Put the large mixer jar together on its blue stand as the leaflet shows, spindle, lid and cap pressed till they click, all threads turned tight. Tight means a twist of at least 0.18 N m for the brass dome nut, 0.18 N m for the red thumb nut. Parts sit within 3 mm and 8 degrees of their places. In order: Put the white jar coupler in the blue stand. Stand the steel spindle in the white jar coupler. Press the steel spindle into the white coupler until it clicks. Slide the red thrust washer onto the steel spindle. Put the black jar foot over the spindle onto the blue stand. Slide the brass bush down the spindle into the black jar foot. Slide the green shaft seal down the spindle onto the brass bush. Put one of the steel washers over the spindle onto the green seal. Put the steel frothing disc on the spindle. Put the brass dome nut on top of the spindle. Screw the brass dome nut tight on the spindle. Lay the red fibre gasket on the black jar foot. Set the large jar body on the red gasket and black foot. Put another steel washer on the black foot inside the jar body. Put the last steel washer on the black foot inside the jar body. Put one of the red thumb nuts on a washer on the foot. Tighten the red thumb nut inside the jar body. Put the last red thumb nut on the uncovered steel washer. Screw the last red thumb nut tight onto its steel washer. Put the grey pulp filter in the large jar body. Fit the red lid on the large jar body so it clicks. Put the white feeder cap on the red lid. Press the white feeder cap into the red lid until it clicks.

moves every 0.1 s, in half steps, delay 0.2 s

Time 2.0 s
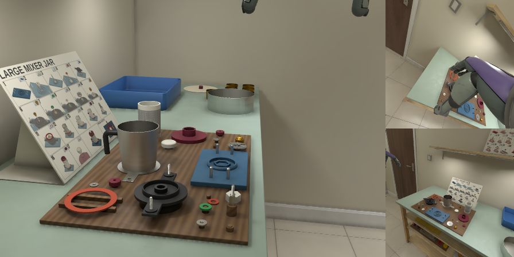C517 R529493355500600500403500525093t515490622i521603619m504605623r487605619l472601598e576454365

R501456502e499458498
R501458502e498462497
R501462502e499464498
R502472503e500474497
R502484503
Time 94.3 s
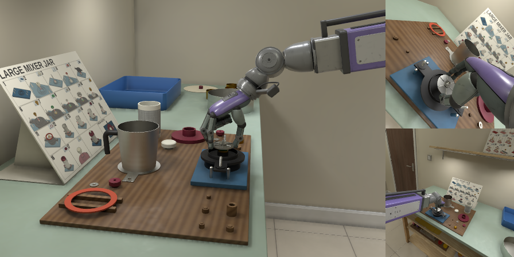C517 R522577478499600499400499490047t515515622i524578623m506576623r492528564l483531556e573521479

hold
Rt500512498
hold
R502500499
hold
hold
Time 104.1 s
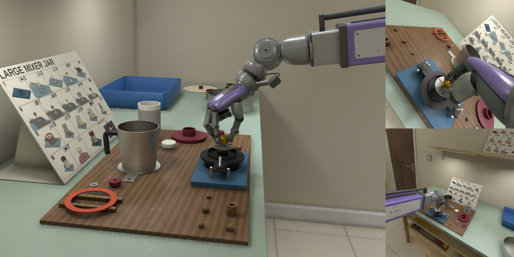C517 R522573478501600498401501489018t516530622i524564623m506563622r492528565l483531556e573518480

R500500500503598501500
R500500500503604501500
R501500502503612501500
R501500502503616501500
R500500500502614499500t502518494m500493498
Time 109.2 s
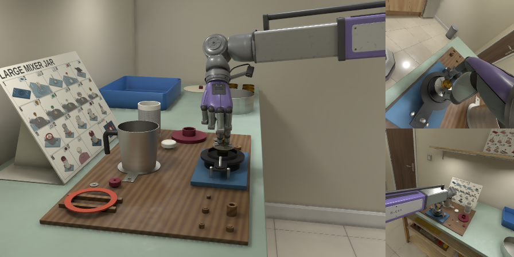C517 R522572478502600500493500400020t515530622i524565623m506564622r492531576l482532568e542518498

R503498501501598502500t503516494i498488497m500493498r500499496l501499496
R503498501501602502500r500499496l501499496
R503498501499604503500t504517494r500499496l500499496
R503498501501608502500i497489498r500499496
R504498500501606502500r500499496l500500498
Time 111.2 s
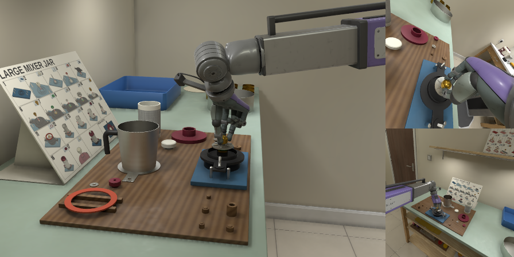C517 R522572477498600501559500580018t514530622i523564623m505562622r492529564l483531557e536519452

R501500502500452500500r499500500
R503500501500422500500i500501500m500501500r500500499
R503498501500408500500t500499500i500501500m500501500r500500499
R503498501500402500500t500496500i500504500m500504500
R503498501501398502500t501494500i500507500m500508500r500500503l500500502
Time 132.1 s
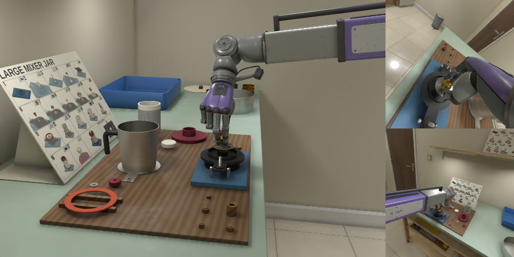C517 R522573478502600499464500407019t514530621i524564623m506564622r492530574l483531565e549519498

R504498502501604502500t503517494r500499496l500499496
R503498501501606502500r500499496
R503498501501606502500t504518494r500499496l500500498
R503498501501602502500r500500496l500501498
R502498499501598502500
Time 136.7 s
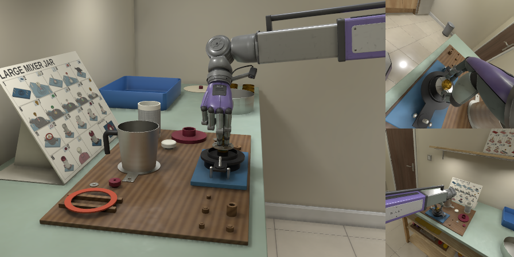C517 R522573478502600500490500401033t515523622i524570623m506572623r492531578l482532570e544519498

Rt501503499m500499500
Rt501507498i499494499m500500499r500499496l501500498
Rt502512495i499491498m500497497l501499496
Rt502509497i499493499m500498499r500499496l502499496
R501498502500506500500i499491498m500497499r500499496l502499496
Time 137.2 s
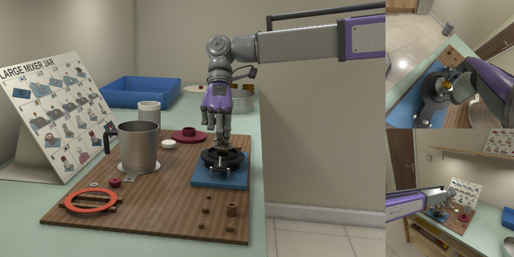C517 R522573478502600500489500401021t515529621i524565623m506566622r492531577l482532569e544519498

R501498502500534500500t501510497i498490498m500496499r500499496l501500496
R503500501500566500500r500499496l501499496
R503500501500584500500t502512497r500499496l501499496
R503498501501594502500t503514496i498490498m499495499r500499496l501500496
R503498501501598502500t504517495r500499496
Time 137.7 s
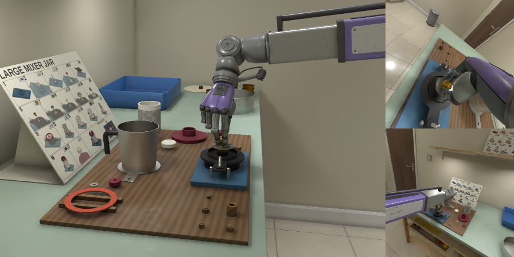C517 R522573478502600499464500407019t514529621i524563623m507565621r492529572l484531562e551519497

R503500501501600502500t504517494r500499496
R503500501501602502500r500500496l500500498
R503500501501604502500
R502500499501602502500
R502500499503596501500i499490497m500495498r500500497
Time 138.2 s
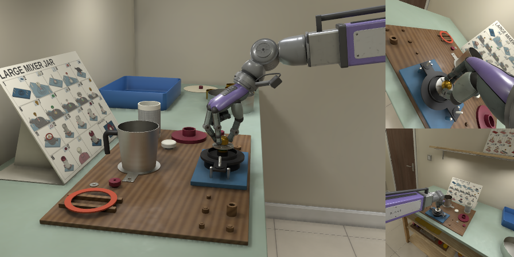C517 R522573478501600498402501481019t514530621i524563623m506564622r492528566l484531557e571518484

R500500500503596501500
R500500500503600501500
R500500500502604499500
R501498502502606499500
R501498502502604499500
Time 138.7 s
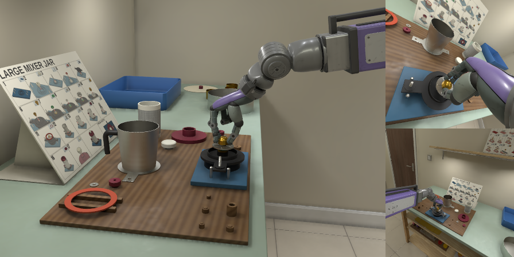C517 R522573477499600498426501567019t514530621i525563623m506565622r492528565l484530556e572518463

R500498500503604498500
R498498501503600498500t504515495i497488497r500501498
R498498501502596499500
R501498502499592498500
R501500502499588498500i498489497
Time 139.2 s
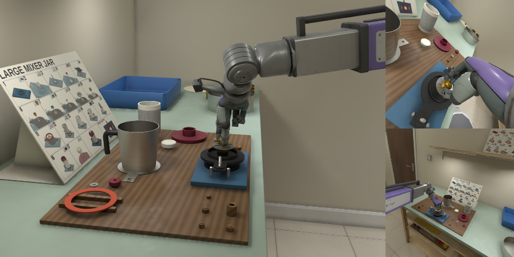C517 R522573477497600500512500599019t514530621i524563623m506565622r492528564l484531556e551519451

R501498502501562497500t502507498i499495499m500497499r500500499
Rt501500500i500501500m500501500r500500501l501500500
R503498501499484498500t500499500r500500501l501500500
R503498501499450498500i500501500m500501500r499500500l499500500
R503498501500430500500t500499500m500501500r500500499l499500500
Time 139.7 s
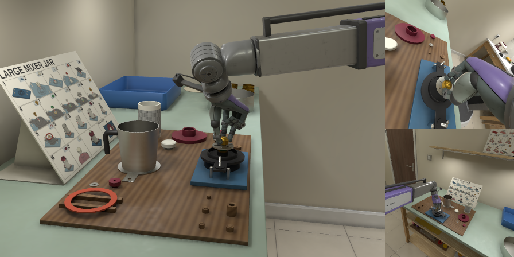C517 R522573477498600501559500581021t514529621i524564623m506566622r493529565l484531556e534519453

R503498501500422500500t500499500i500501500m500502500
R503498501500422500500t500496500i500504500m500504500l501500500
R503500501501426502500t500496500m500503500
R503498501501446502500i500504500r500500503l500500502
R501498502501476502500t501499500i500503500m500501500r499500503l500500509
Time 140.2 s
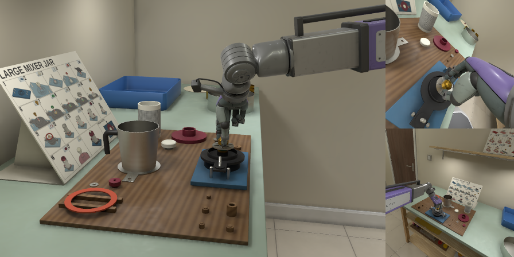C517 R522573477499600500496500600027t514526621i524567623m506569622r493529564l483530556e550519451

Rm500501501r499501509l499500507
Rm501501501l499502510
R503498501m501501501
Rt500499501r500501503l500501505
Ri499499500m500499500r499502504l500501504
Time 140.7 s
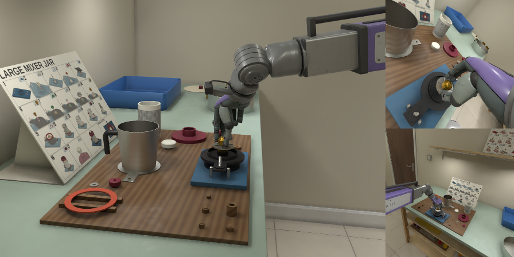C517 R522573477498600500479499598032t515524621i524571623m506571623r492529573l482531565e557519452

Rt501503501i499496500m500495500
R503498501t501506500i500494500m500494500
Ri500494500m500494500
R503498501500502500500t500506500i500494500m500494500
Ri500494499m500499499
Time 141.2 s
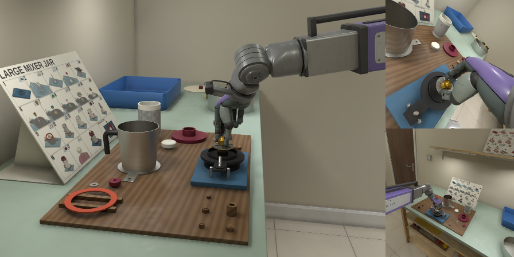C517 R522573477498600500479499598025t515527622i524567623m507567623r491532578l482532570e557519452

Rt500506498i499496499m500496498
Rt501516494i499492498m499492496r501499496l501499497
Rt503524490i498488497m499487495l502499496
R501498502498514501500t503525490i498487497m499487495r500499496
R501498502498536501500i497486496m500487495r500499496l502500496
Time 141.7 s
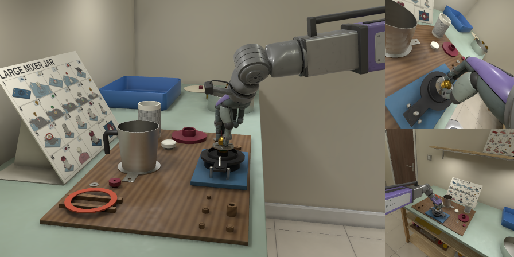C517 R522573477498600500480499598020t515529622i524564623m506564623r491531578l482532570e557519451

R501498502500550500500t503524490i497485496r500499496l501499496
R501498502499558498500i498486496r500499496l501499496
R501498502499562498500t506525490r500499496l501499496
R499498503500562500500r500499496l501500496
R499498503500560500500
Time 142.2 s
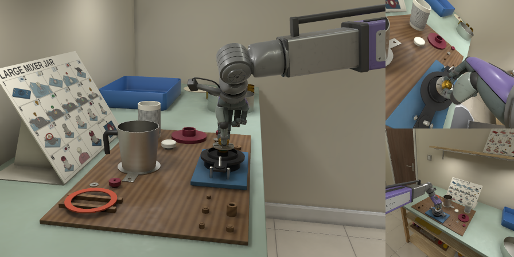C517 R522573477498600500514500599018t512530622i524563623m507564623r492530572l483531563e548519450

R499498503499556498500t509525489i497488497m498486494r500499496l500500498
R501498502499540498500
R501498502500518500500t510525489r500500496l500501499
hold
hold
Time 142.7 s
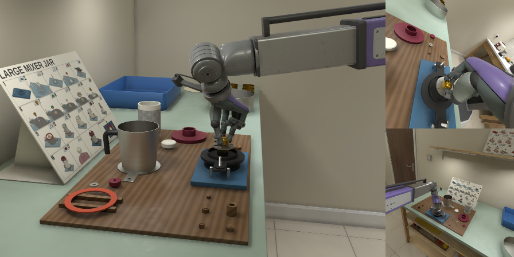C517 R522573478499600501562500579017t511530621i525561623m505564623r492528567l483530558e534519453

Rt511525489r500500497
hold
hold
R502496503
hold
hold
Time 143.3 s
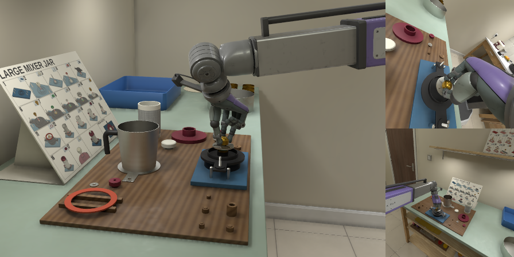C517 R522573478499600501562500579017t513530622i524561623m505564623r492528564l483531557e533519453

Rt509524490m500487495
R503496501500498500500t505512497i498494499m500494498r500500499
R503496501500496500500t499500500i500501500m500501500r500500501l501500500
Rt500499500r499500500l500500499
R501498502500494500500i500501500r500500499l499500500
R503498501500470500500t501500499i500501500m500501499r500500499l500500501
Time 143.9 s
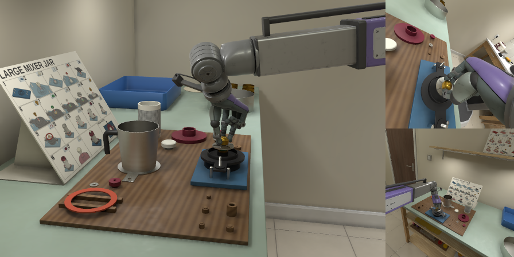C517 R522573478499600501560500580020t513528622i524563623m505565623r492528565l483531557e534519453

R504498500500442500500t501499499i500501500l500500501
R504498500500426500500t501496500i500506500m500505500r500500501l501500502
R504498500500420500500t501493500i500509500m500507500r500500505l501499505
R504498500498422501500t501495501i499507500m501505501r499501509l500499508
R503498501499430503500t501499500m501502500l500500506
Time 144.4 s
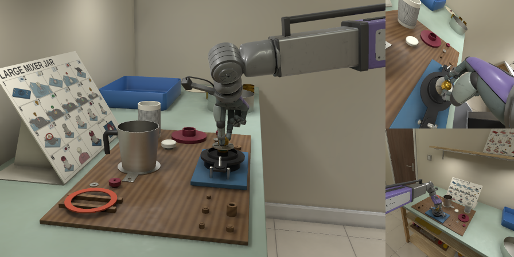C517 R522573478499600501527500596025t514526621i525565623m505567622r492528565l483531557e544519451

R503498501501456502500r499501505l500501504
Rr500501503l500501503
Rt500501500r500501503
Rl500501502
Rr500501502l500501505
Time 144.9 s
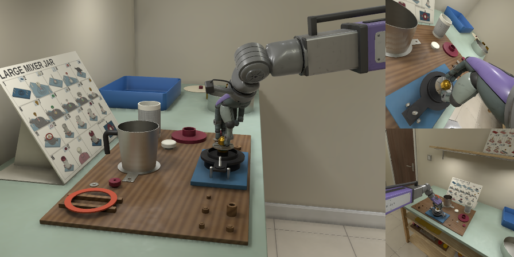C517 R522573477499600500479500598034t515523622i524572623m506572623r492530575l483531566e557519452

Rr500501502
Rt500501500i500496500m500499500
R501500502t500505500i500493500m500495500
R501500502498502501500i500493500
Rt500504500i500492499m500495500
Rt500504500i500493499m500495500
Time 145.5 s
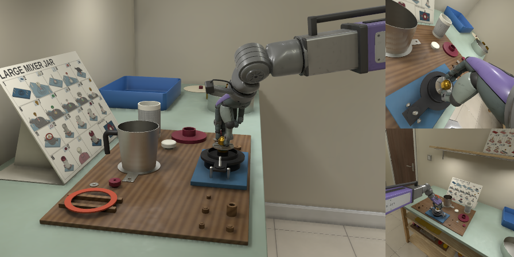C517 R522573477499600500479500598030t515524622i524569623m506570623r492531579l482532570e557519452

Rt500499500i500498500m500495500
Rm500495500
Rt500502500i499498500m500500499
R501500502500504500500t501513497i499493499m500497499r500499497l500500499
R501500502500522500500t502521494i499490498m500493497r500499496l501499497
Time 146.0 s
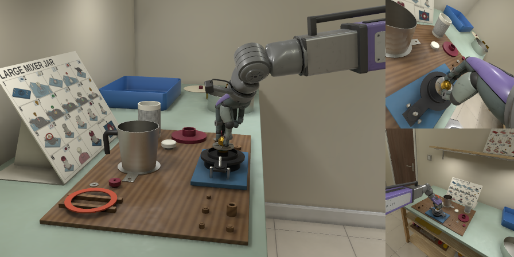C517 R522573477498600499480500598022t515526622i524564623m506564623r492531579l482532570e557519452

R501498502500542500500i499490498m500492497l501499496
R498498501500556500500t503519493i498489497m499491496r500499496l502499496
R498498501500560500500t504520493i498489497m499490496r500499496l502499496
R501498502500562500500t507523491i497488496m499488495r500499496l501500496
R501498502499562498500t509525490i497487496m500486494r500499496l501499496
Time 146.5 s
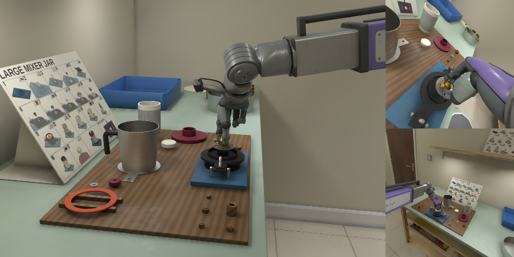C517 R522573477498600500508500600018t512529622i524562623m506563623r492530575l483531566e550519451

R499498503499560498500r500499496
R499498503500552500500t511526490r500499496l500500497
R501498502500532500500t512526490m498485494r500499496
hold
Rt514526489m499484493r500500496l500501499
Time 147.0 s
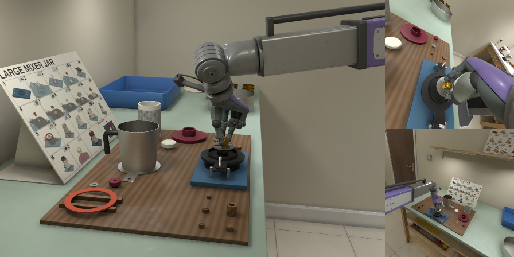C517 R522573478498600501558500581017t509530621i524560622m507564623r492529570l484530560e535519453

hold
Rt512520493i498491498m500488495r500500498
R501498502500498500500t504507498i499497499m499496498r500500501l500500501
R501498502500496500500t499500500i499500500m499500500
Rt499499500i500501500m499501500
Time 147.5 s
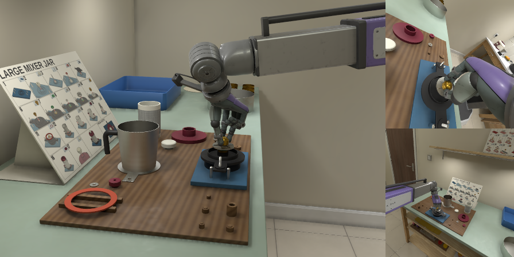C517 R522573478499600501562500579018t510530622i524561623m507564623r492528566l483531557e533519453

R503498501500494500500
R503498501500470500500t501500500i500501500m499501500
R503498501500442500500t501498500i500503500m499503500
R504498500500426500500t503493500i500508500m500506500r500500503l500500502
R504498500500420500500t505494500i500509500l500500508
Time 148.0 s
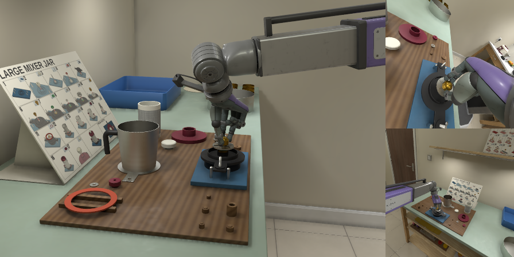C517 R522573478499600501552500585022t508528622i525563623m505566623r492528568l483531558e536519452

R504498500501422502500t505497500i499506500m501503500r500500503l500500506
R504498500499430503500r500501504
R503498501499456503500t502501500r500501503l500500504
Rr499501503l500500504
R501500502500498500500t501501500r499501503
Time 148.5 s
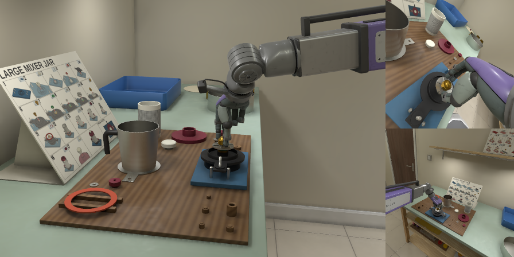C517 R522573477499600500486500599034t514522622i524571623m506572623r492529572l483530564e555519451

Rl500501502
R503498501r500501502l500501502
Rr500501501l500501502
Rt500501500i500498500m500497499r500501501l500502503
Rt500505500i500495500m500494499
R501498502500502500500m500494500
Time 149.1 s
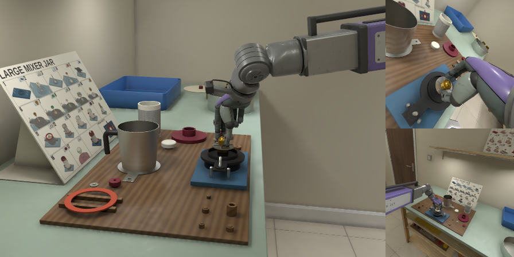C517 R522573477499600500479500598033t515523622i523571623m506572623r491530578l482531569e557519452

Rt500504500i500495500m500496500l500500501
Rt500504500i500495500m500496500
Rt500504500i500495500m500495500
Rt500499500i500499500
Rt501505498i500497499m500499499
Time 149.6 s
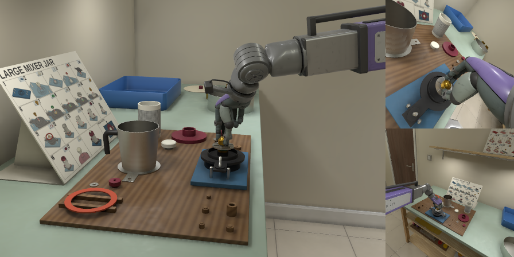C517 R522573477499600500480500598022t515528622i524565623m506565623r491531579l482532570e557519452

R503500501500504500500t502516495i499492498m500495497r500499496l501500497
R503500501500522500500t503524491i498488497m500491495l502499496
R500498500500542500500m500490496r500499496
R498498501500556500500i498488497m500489496r500499496l502499496
R499498503500560500500t506522492i498487497m499488495r500499496l501499496
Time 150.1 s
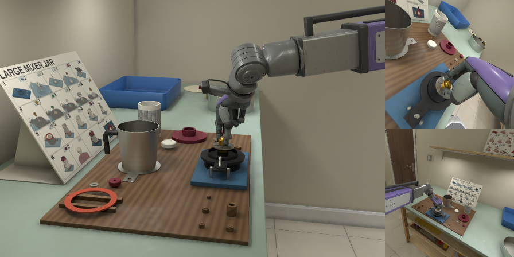C517 R522573477499600500491500600019t514530621i524564623m506564622r491531576l483531567e555519451

R501498502500562500500t508524491m499486494r500499496l501499496
R499498503500562500500t509523491i497486496m499488495r500499496l501499496
R499498503500560500500t511524490r500499496l501500497
R499498503499554498500r500499496
R499498503499532498500t514524490i497486496r500499496l500501498
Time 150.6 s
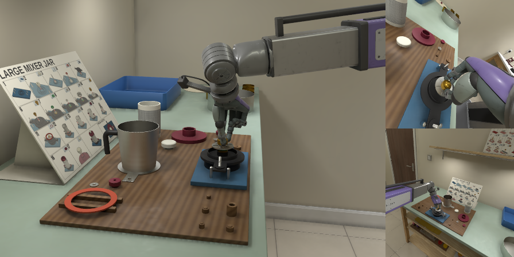C517 R522573477498600501540500591016t508531621i525563623m506562622r492529571l484530562e540519451

R500498504500512500500t514522491i497484495m500494497r500499496
R500498504
Rt514522491i496483495m500495498r500500497l500501499
Rt510517494i497487497m500497499r500500498l500500499
R499500505498496501500t503506498i499495499m500499499r500501500l501500500
R499500505498494501500t499500500i501500500m500500499r500500501l500500501
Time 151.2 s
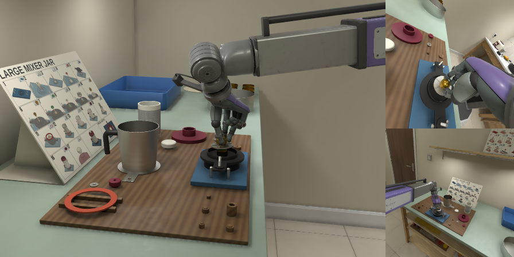C517 R522573477499600502562499578014t511532621i525564623m506558621r492528567l483531558e533519453

Rt500499500m500501500l500500501
R499500503500494500500i500501500
R499500503500468500500t501499500m500501500
R501498502500442500500t501498500i500503500m500502500
R503498501501426502500t503493500i500506499m500507500r500500503l500500502
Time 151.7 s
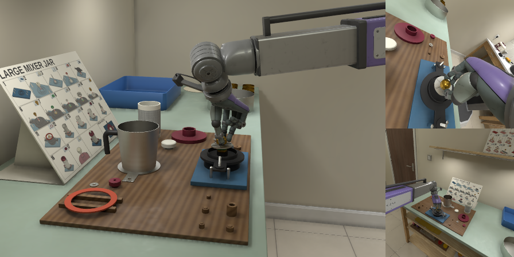C517 R522573477499600501559500581018t509530621i525566623m506561621r492528567l483531558e534519453

R504498500501420502500t504492501i499506500m500510501r500502505l500499506
R505498501500422500500t504495501i499503500m501511501r500501505l500501509
R504498502500432500500m500505501r499502507l500501509
R503498501499458503500m500501501r499502505l500501505
R503498501499484503500t501501500r499501503l500500503
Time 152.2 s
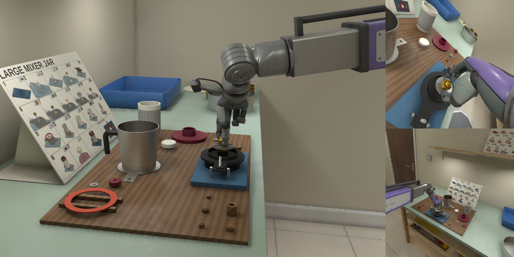C517 R522573477499600500498500600034t513523622i524573623m506571622r492529572l483530563e552519451

Rr500501502l500501502
Rl500501502
Rl500501502
Rl500501502
Rt500501500i500497500m500498500
R501500502500502500500t500504500i500494500m500495500
Rt500504500i500493500m500495500
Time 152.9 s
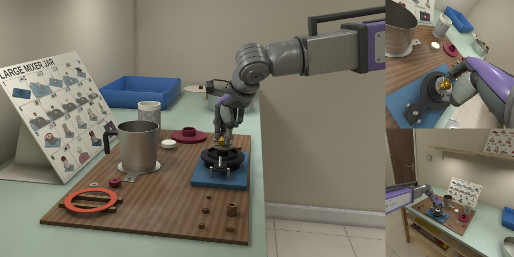C517 R522573477498600500479500598034t515523622i524572623m506572623r491531578l482532570e558519452

Rt500504500i500493500m500495500
Rt500504500i500493499m500495500
Rt500504500i500498500m500495500
Rt500499500m500495500
Rt500502500i499498500m500499500
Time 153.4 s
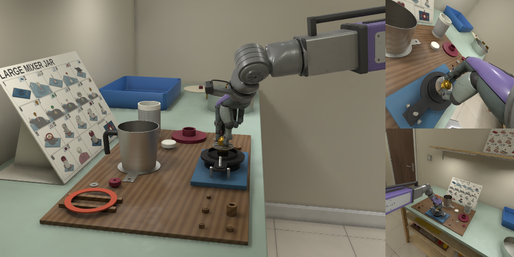C517 R522573478498600500480500598022t515527622i524565623m506565623r491531579l482532570e557519452

R501498502500504500500t501511497i498493499m500495498r500499497l500500499
R501500502500522500500t503522493i498489498m500491496r500499496l501499496
R500500500500544500500t503527489i498486496m500488494
R500498500500556500500r500499496l502499496
R501498502500560500500t505526490i497486496m499486494r500499496l502500496
